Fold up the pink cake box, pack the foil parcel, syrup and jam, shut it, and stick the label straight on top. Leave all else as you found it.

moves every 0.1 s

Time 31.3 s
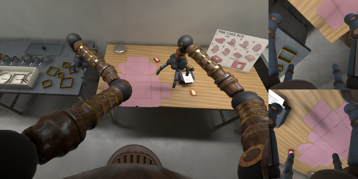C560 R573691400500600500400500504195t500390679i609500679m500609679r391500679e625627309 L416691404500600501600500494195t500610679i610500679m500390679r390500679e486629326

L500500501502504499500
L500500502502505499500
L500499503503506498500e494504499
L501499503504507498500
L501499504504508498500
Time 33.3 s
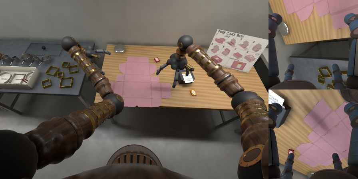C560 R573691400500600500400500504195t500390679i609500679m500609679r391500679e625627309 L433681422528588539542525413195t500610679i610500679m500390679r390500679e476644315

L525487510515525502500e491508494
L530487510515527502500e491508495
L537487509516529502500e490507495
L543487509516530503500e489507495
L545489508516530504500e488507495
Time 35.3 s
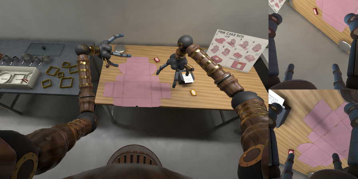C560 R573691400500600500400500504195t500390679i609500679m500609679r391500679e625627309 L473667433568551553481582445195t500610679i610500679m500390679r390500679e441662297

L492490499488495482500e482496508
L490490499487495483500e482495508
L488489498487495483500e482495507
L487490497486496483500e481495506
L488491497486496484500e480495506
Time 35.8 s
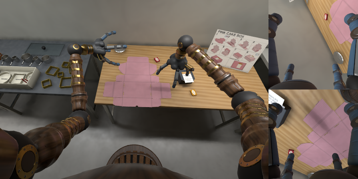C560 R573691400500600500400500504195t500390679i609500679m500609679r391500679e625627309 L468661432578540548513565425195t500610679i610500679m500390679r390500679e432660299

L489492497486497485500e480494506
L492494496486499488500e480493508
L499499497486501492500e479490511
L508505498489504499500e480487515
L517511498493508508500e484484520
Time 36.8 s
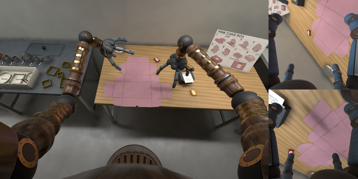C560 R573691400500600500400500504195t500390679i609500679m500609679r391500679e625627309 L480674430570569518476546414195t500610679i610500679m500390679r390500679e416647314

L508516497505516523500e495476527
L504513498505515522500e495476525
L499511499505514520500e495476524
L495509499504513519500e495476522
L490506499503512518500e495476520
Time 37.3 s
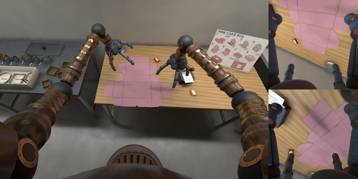C560 R573691400500600500400500504195t500390679i609500679m500609679r391500679e625627309 L479682429541591509438535430195t500610679i610500679m500390679r390500679e412635325

L487504499502510517500e494477518
L484501498502508515500e492478516
L482499497501506513500e491479513
L480498495500504511500e489479511
L480497493499503510500e488481509
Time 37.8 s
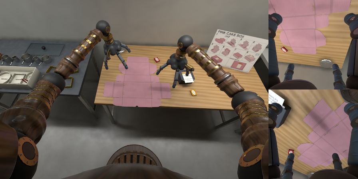C560 R573691400500600500400500504195t500390679i609500679m500609679r391500679e625627309 L469683428518598507423518439195t500610679i610500679m500390679r390500679e405625332

L479496492499502509500e487482508
L479497490498500507500e486483506
L478498488498499506500e485484503
L479498485498499506500e486485503
L480498484497498505500e486486502
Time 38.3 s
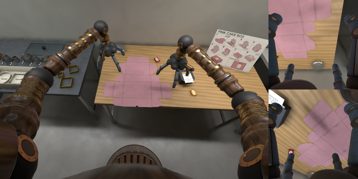C560 R573691400500600500400500504195t500390679i609500679m500609679r391500679e625627309 L457682422505600504421506439195t500610679i610500679m500390679r390500679e395617332

L480499484496497504500e487487501
L481500484496497504500e488488500
L482500484497497504500e489489500
L483501484497497503500e489490499
L484501484497498503500e491491499
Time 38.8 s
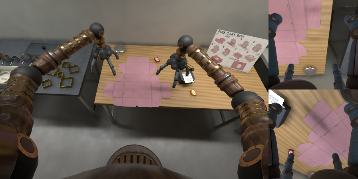C560 R573691400500600500400500504195t500390679i609500679m500609679r391500679e625627309 L447683413498600499425498434195t500610679i610500679m500390679r390500679e386611330

L485501485497498503500e493492500
L487501487497498502500e494493500
L489501488497498502500e495494500
L491500489498498502500e497494502
L492500491498499502500e498495501
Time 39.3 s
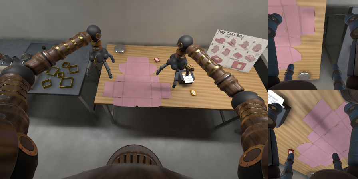C560 R573691400500600500400500504195t500390679i609500679m500609679r391500679e625627309 L441684407493600494428491432195t500610679i610500679m500390679r390500679e381608328

L494500493498499501500e499497501
L496500494e500498502
L497500496
hold
L500499498500500501500
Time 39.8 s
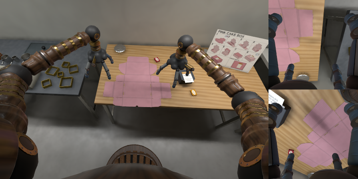C560 R573691400500600500400500504195t500390679i609500679m500609679r391500679e625627309 L439684405493599493428490431195t500610679i610500679m500390679r390500679e379607328

hold
hold
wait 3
L500498498
hold
hold
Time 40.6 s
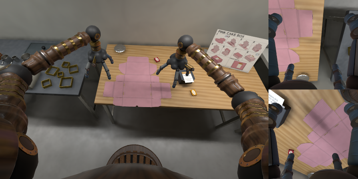C560 R573691400500600500400500504195t500390679i609500679m500609679r391500679e625627309 L439684405492599493428489431195t500610679i610500679m500390679r390500679e379606328

hold
Rt500504502i498500501m500498501r502500501
Rt500533511i491501504m500491504r509501504
Rt500572511i455503512m499455512r545502512
Rt500601495i437504510m499437511r563503511
Rt500604469i442504506m499442506r558503506
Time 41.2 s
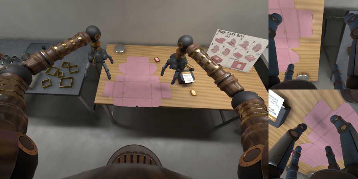C560 R573691400500600500400500504063t500480686i562503691m499563691r437502691e625627309 L439684405492599493428489431195t500610679i610500679m500390679r390500679e379606328

Rt500566470m500466501r534502500
Rt500530481i486501500m500487499r514501499
Rt500506495i495500499m500495499
Rt500495504i493499493m500492493r509499493
Rt500490507i484497475m501489475r511497475
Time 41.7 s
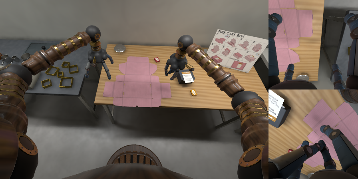C560 R573691400500600500400500504000t500524664i533504686m499534687r467503687e625627309 L439684405492599493428489431195t500610679i610500679m500390679r390500679e379606328

Rt500478514i494496454m501494454r506497454
Ri505496451m501503452r496497452
Rt500483512i511498471m500500465r492499471
Rt500491505i506499490m500504484r496499486
Rt500495503i504500496m500503494r496500496
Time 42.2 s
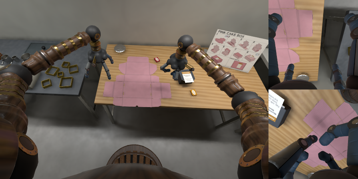C560 R573691400500600500400500504011t500502677i532500636m500533634r468500634e625627309 L439684405492599493428489431195t500610679i610500679m500390679r390500679e379606328

Ri502500496r497500497
R497497506500502502500 Lt500496500i495500500m500505500r505500500
R488493522500509506500r499500499 L501499499t500490500i490500500m500510500r510500500
R481490537499514510500 L501500499t500488500i488500500m500512500r512500500
R478490542499515511500 L500500499500499499500t500491500i489500500m500511500r511500500
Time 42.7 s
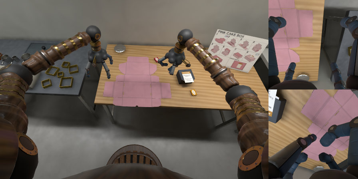C560 R567688412489599499402490519014t500500679i534500632m500534632r466500632e620625316 L439684405492599493428489431177t500598679i598500679m500402679r402500679e379607328

R482491535500513509500 Lt500494500i496500500m500504500r504500500
R490494517501507505500 L500499499500500500500i501500500m500499500r499500500
R498497503501502502500 Lt500500501i490500501m500510501r510500501
Lt500504500i499500500m500501500r501500500
Lt500498499i498500499m500502499r502500499
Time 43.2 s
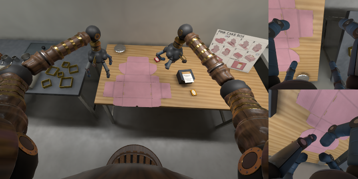C560 R563686419483598500405483528014t500500679i534500632m500534632r466500632e614623321 L439684405493599493429490431168t500597680i591500680m500409680r409500680e379607328

Lt500489501i488500501m500512501r512500501
Lt500499500i501500500m500499500r499500500
Lt500501500
R501499498 L500500499i507500499m500493499r493500499
Lt500500499
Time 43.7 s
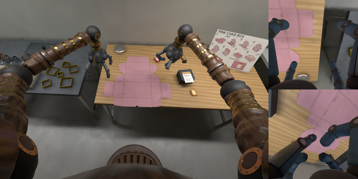C560 R563686418483598500405483528014t500500679i534500632m500534632r466500632e614623321 L439684405493599493429490431165t500593679i592500679m500408679r408500679e380607327

hold
hold
hold
R500501499 L500501499
R500506499e499503504 L500506499e504506503
R500513498e499510504 L500512499e503513503
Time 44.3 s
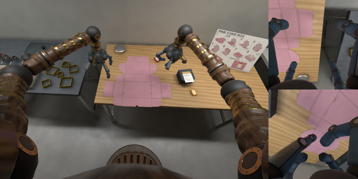C560 R563687418483598500405483527014t500500679i534500632m500534632r466500632e615622321 L439684405493599493429490431166t500593679i593500679m500407679r407500679e380607328

R501518499e498517503 L500518499e503519503
R501521499e497520503 L500521499e504522502
R500526499e496521502 L500526499e505525502
R500523499e496520503 L500523499e504523502
R500521499e497520503 L501521498e504521502
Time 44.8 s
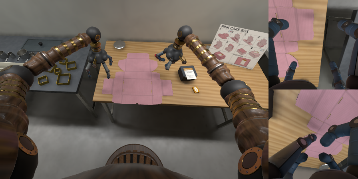C560 R563688418483598500405483528014t500500679i534500632m500534632r466500632e614623321 L439686405493599493429490431166t500593679i593500679m500407679r407500679e380608327

R500520498e497519503 L501520498e503521503
R500520498e497520503 L500520498e504521503
R500519499e497519503 L500520499e503521503
R500520499e497519503 L500520499e503521503
R500520499e497519503 L500520499e504521503
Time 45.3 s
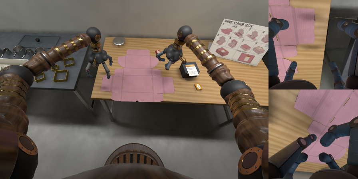C560 R563688418483598500405483528014t500500679i534500632m500534632r466500632e614623321 L439686405493599493429490431166t500593679i593500679m500407679r407500679e380608328

R500519499e497519503 L500519499e503520503
R500519499e497519503 L501519499e503521503
R500519499e498520503 L501519499e504521503
R500520499e498520503 L500520499e503522503
R500521499e498520503 L500520499e503522502
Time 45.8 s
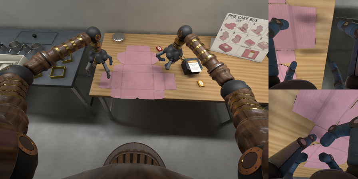C560 R563688419483598500405483528014t500500679i534500632m500534632r466500632e614621321 L439686405493599493429490431166t500593679i593500679m500407679r407500679e380606328

R500519498e498520503 L500519499e503521502
R501514498e499518503 L500514499e502518503
R501508499e498511503 L500508498e502511503
hold
hold
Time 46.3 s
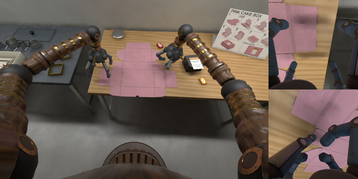C560 R563686418483598500405483528014t500500679i534500632m500534632r466500632e615622321 L439684405493599493429490431166t500593679i593500679m500407679r407500679e379607328

L500500499
hold
hold
R499508500 L500508500
R499516501 L499516501
